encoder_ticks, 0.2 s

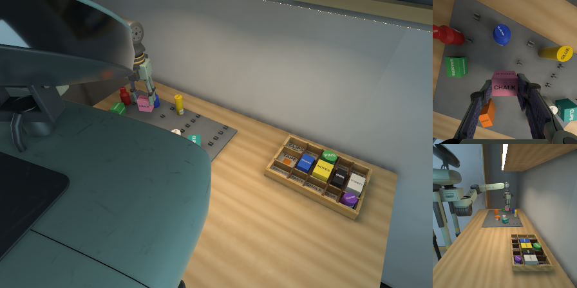R joints -81 111 84 92 69 95 -27, 670 273 117, 0 0 -100, 22 -98 0, 46. Torso joints 569. Base. Camera 27 -252 677, 66 24 -71, 35 -94 0
1129,3308,2999,3100,2835,3129,1746,46,569,0,0,2048

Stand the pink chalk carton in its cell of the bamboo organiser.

1136,3324,2976,3176,2807,3124,1682,37,569,0,0,2048
